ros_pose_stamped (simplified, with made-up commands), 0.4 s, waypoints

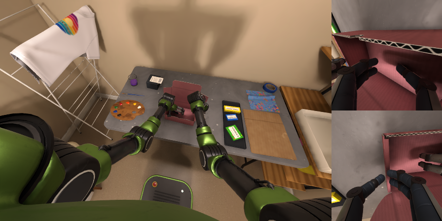R 657 -113 852, 27 7 -96, 4 100 9, 6, tips 0 -13 146, 12 9 143, -12 12 146. L 659 18 797, 15 -64 -75, 22 77 -61, 40, tips 0 30 146, 12 -27 146, -12 -28 146. Base. Camera 96 16 1651, 55 11 -83, 21 -98 0
right_pose: {position: {x: 0.6575, y: -0.1126, z: 0.8516}, orientation: {x: 0.024, y: 0.989, z: 0.040, w: 0.137}}
right_gripper: {position: 0.0063}
right_thumb: {thumb_x: 0.0000, thumb_y: -0.0127, thumb_z: 0.1457}
right_index: {index_x: 0.0115, index_y: 0.0091, index_z: 0.1432}
right_middle: {middle_x: -0.0115, middle_y: 0.0123, middle_z: 0.1462}
left_pose: {position: {x: 0.6589, y: 0.0175, z: 0.7968}, orientation: {x: 0.078, y: 0.933, z: -0.333, w: 0.107}}
left_gripper: {position: 0.0397}
left_thumb: {thumb_x: 0.0000, thumb_y: 0.0296, thumb_z: 0.1463}
left_index: {index_x: 0.0115, index_y: -0.0269, index_z: 0.1461}
left_middle: {middle_x: -0.0115, middle_y: -0.0275, middle_z: 0.1461}
base: {forward: 0.0000, left: 0.0000, turn_left: 0.000}

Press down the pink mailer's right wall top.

right_pose: {position: {x: 0.6562, y: -0.1144, z: 0.8285}, orientation: {x: 0.025, y: 0.990, z: 0.036, w: 0.134}}
right_gripper: {position: 0.0101}
right_thumb: {thumb_x: 0.0000, thumb_y: -0.0130, thumb_z: 0.1458}
right_index: {index_x: 0.0115, index_y: 0.0160, index_z: 0.1493}
right_middle: {middle_x: -0.0115, middle_y: 0.0125, middle_z: 0.1462}
left_pose: {position: {x: 0.6565, y: 0.0175, z: 0.7868}, orientation: {x: 0.077, y: 0.933, z: -0.335, w: 0.101}}
left_gripper: {position: 0.0599}
left_thumb: {thumb_x: 0.0000, thumb_y: 0.0496, thumb_z: 0.1473}
left_index: {index_x: 0.0115, index_y: -0.0272, index_z: 0.1461}
left_middle: {middle_x: -0.0115, middle_y: -0.0280, middle_z: 0.1461}
base: {forward: 0.0000, left: 0.0002, turn_left: 0.000}
